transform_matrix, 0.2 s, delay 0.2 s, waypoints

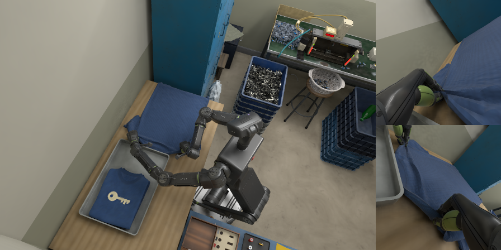R 366 71 820, 7 -5 -100, 84 -54 9, 0, tips 15 41 125, 22 53 126, 3 47 125, -12 47 121, -28 49 109. L 713 191 824, 36 -28 -89, -70 55 -45, 0, tips 12 -43 124, 22 -49 125, 3 -53 126, -12 -47 122, -28 -48 109. Base. Camera -26 813 2490, 25 -48 -84, -81 -58 9
right matrix: 0.539 0.839 0.074 0.366 0.843 -0.536 -0.053 0.071 -0.005 0.091 -0.996 0.820; gripper: 0.000; thumb: 0.015 0.041 0.125; index: 0.022 0.053 0.126; middle: 0.003 0.047 0.125; ring: -0.012 0.047 0.121; little: -0.028 0.049 0.109
left matrix: -0.616 -0.701 0.358 0.713 -0.787 0.550 -0.279 0.191 -0.002 -0.454 -0.891 0.824; gripper: 0.000; thumb: 0.012 -0.043 0.124; index: 0.022 -0.049 0.125; middle: 0.003 -0.053 0.126; ring: -0.012 -0.047 0.122; little: -0.028 -0.048 0.109
base: 0.000 0.000 0.000

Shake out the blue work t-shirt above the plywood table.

right matrix: 0.538 0.839 0.079 0.367 0.843 -0.536 -0.045 0.071 0.004 0.090 -0.996 0.819; thumb: 0.020 0.077 0.106; index: 0.018 0.029 0.116; middle: 0.005 0.038 0.121
left matrix: -0.613 -0.706 0.354 0.714 -0.790 0.551 -0.270 0.192 -0.005 -0.445 -0.895 0.824; thumb: 0.020 -0.077 0.107; index: 0.018 -0.029 0.116; middle: 0.005 -0.041 0.120
base: 0.000 -0.001 0.000
